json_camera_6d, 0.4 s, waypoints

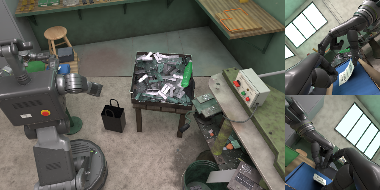R -673 -236 1691, -11 -5 99, -12 -99 -6, 89, tips 15 -5 124, 18 100 124, 6 98 125, -10 41 66, -21 39 59. L -693 -245 1733, 59 47 65, -79 49 37, 0, tips 15 -42 124, 23 -48 125, 6 -46 124, -10 -43 56, -22 -42 51. Base. Camera 2017, -2 -67 -74
{"right": {"position": [-0.673, -0.236, 1.691], "rotation": [-0.987, 0.130, -0.099, -0.125, -0.990, -0.060], "gripper": 0.089, "thumb": [0.015, -0.005, 0.124], "index": [0.018, 0.100, 0.124], "middle": [0.006, 0.098, 0.125], "ring": [-0.010, 0.041, 0.066], "little": [-0.021, 0.039, 0.059]}, "left": {"position": [-0.693, -0.245, 1.733], "rotation": [0.142, 0.736, -0.662, -0.792, 0.485, 0.370], "gripper": 0.000, "thumb": [0.015, -0.042, 0.124], "index": [0.023, -0.048, 0.125], "middle": [0.006, -0.046, 0.124], "ring": [-0.010, -0.043, 0.056], "little": [-0.022, -0.042, 0.051]}, "base": [0.000, 0.000, 0.000]}

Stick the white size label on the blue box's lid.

{"right": {"position": [-0.674, -0.234, 1.691], "rotation": [-0.982, 0.155, -0.111, -0.150, -0.987, -0.056], "gripper": 0.088, "thumb": [0.015, -0.006, 0.124], "index": [0.027, 0.097, 0.125], "middle": [0.006, 0.098, 0.125], "ring": [-0.010, 0.040, 0.065], "little": [-0.021, 0.039, 0.059]}, "left": {"position": [-0.693, -0.238, 1.737], "rotation": [0.134, 0.739, -0.660, -0.800, 0.474, 0.368], "gripper": 0.000, "thumb": [0.017, -0.053, 0.119], "index": [0.022, -0.044, 0.122], "middle": [0.006, -0.045, 0.122], "ring": [-0.010, -0.044, 0.056], "little": [-0.022, -0.042, 0.051]}, "base": [0.000, 0.000, 0.000]}
